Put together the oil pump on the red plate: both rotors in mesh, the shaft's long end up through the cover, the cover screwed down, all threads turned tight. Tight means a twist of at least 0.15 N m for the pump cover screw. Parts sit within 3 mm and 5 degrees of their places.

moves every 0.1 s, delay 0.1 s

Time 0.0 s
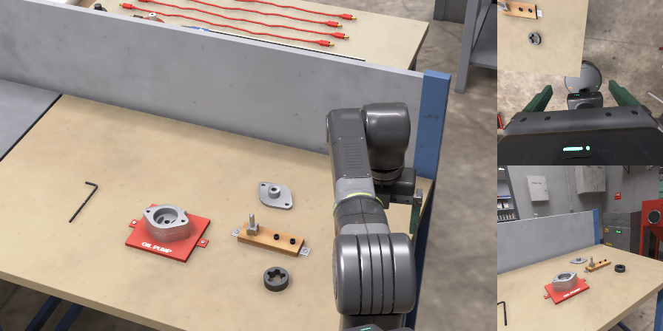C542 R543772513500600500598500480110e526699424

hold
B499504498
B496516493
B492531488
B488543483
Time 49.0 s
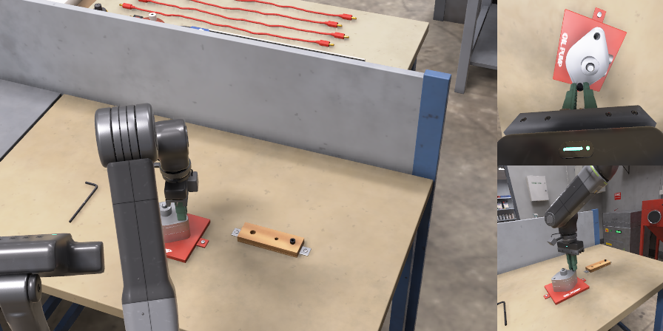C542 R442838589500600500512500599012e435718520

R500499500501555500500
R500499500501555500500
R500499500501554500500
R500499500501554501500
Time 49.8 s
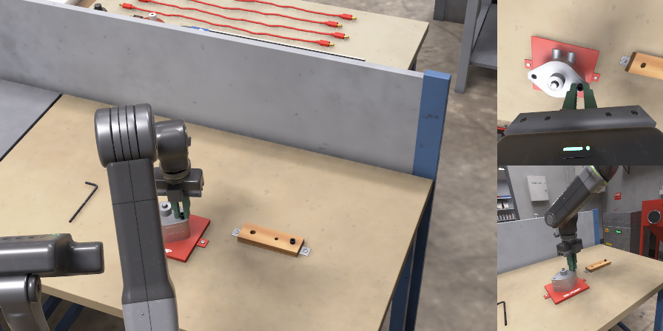C542 R442838589501600500598499479012e435718520

R501499500501555500500
R501499500501555500500
R501499500501555500500
R501499500501555500500
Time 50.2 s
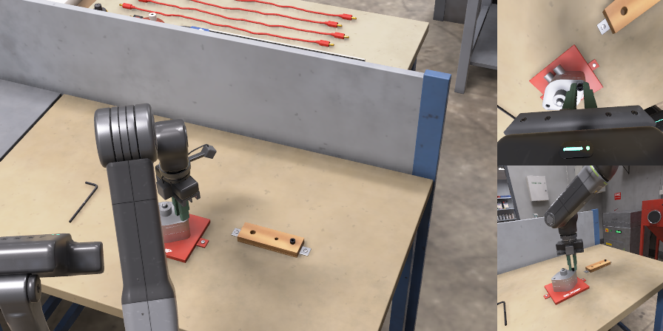C542 R442838589500600500551500414012e435718520

R501499500501554500500
R501499499501554500500
R501499499501555500500
R501499499501555500500
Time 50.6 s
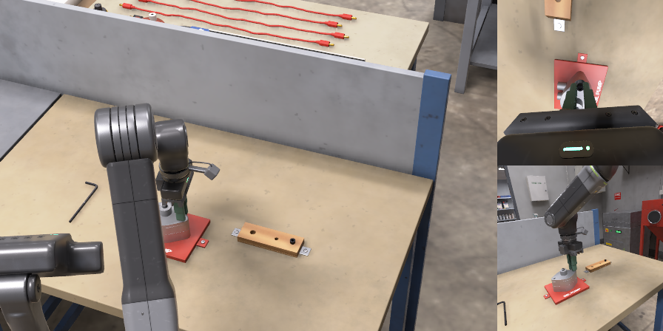C542 R442838589500600500472500404012e435718520

R501499499501555500500
R501499499501551500500
R501499499500532500500
hold
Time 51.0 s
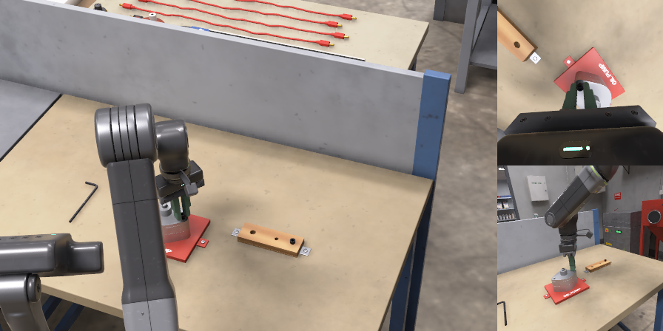C542 R442838589500600500411500455012e435718520

hold
hold
R501499499501500500510
hold
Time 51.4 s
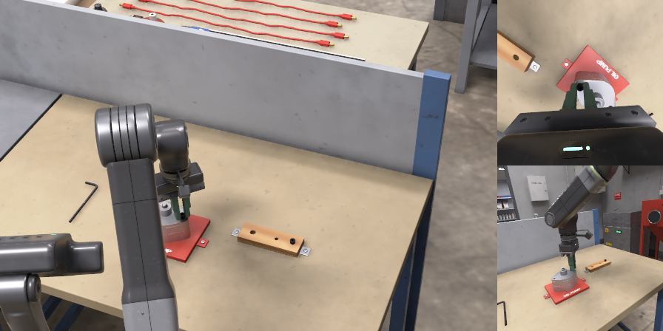C542 R442838589500600500407500464012e435718520

hold
hold
R500496499
R500490498
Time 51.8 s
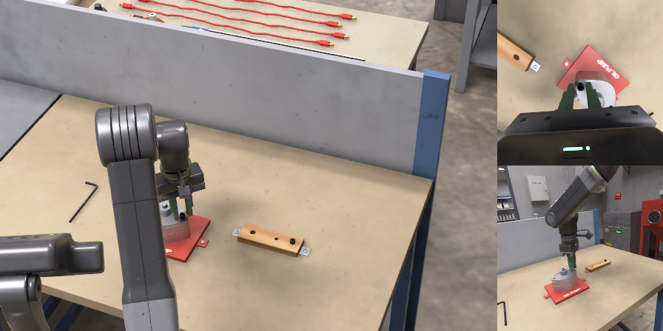C542 R443838589500600501407500464022e435718519

R502485498500497500504
R506484498500490500500
R514487496500479500500
R523490494500466500500
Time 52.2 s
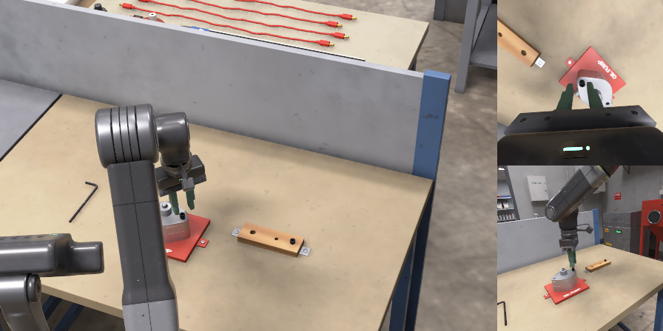C542 R444832589500600501411500454026e436716517

R531494492500457499500
R537498492500452499500
R539501492499450500500
R539503491499449500500
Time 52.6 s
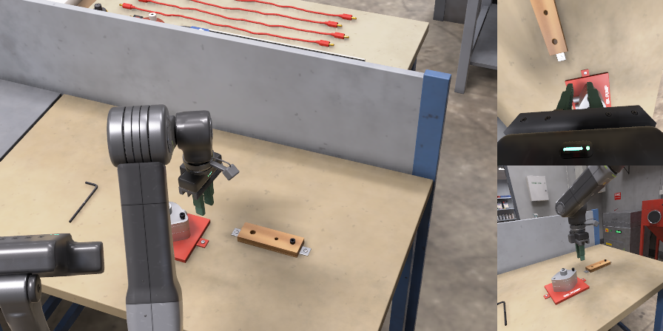C542 R458830587500600501458501409026e442715515

R538504491500449500500
R538504491500449500500
R538505491500449499500
R538505491500449499500
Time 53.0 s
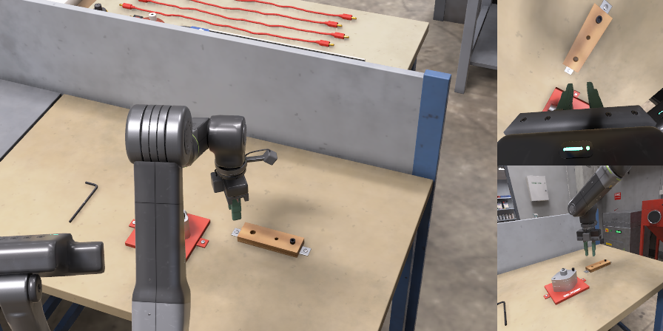C542 R475832584500600500533500406026e449715516

R538505491500449500500
R538506492500449500500
R537508492500450499500
R535510492500450499500
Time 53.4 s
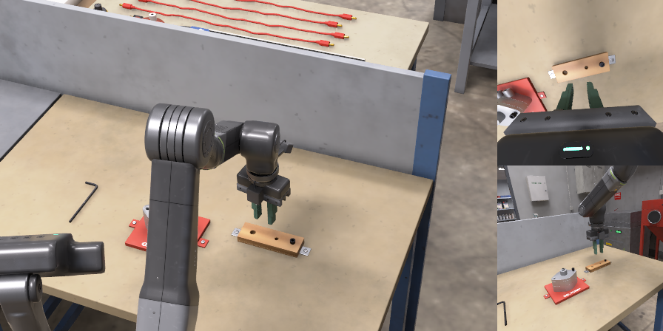C542 R492835581500600500590500455026e458717517

R530512493500455499500
R524514494500465500500
R515514496500477500500
R507511498500489499500
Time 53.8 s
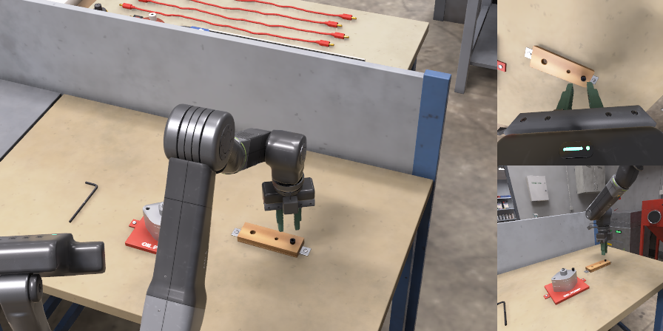C542 R504841579500600500599500514026e465721520

R502508499
R500505499
hold
R500500499
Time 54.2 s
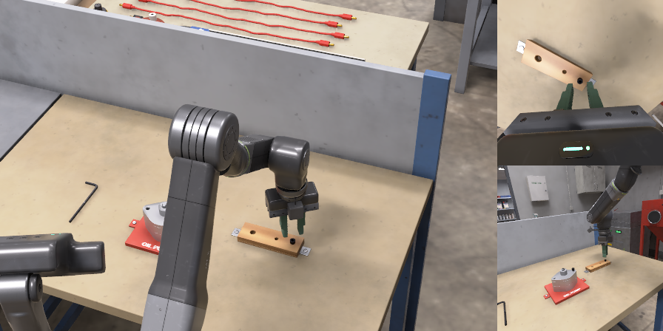C542 R506844579500600500598500519026e467723522

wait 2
R499509499
R499517500
R499518500500500501500
R500512500
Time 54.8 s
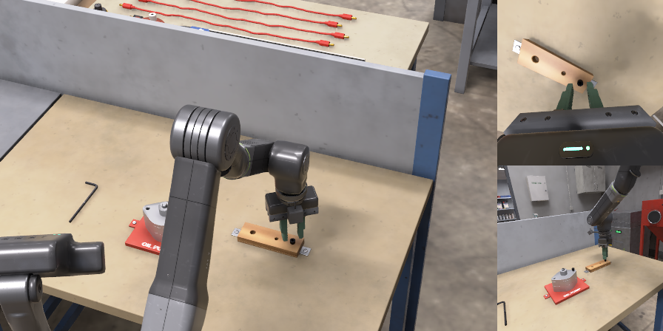C542 R505848579500600500598500519026e468725524

R500506499
hold
hold
R500499499500500500474
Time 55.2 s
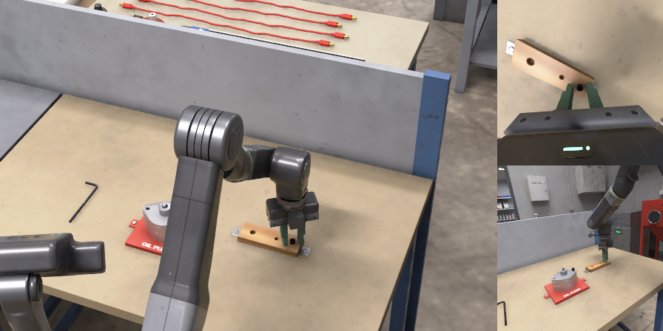C542 R506852579500600500598500519026e469727526

hold
hold
hold
hold
hold
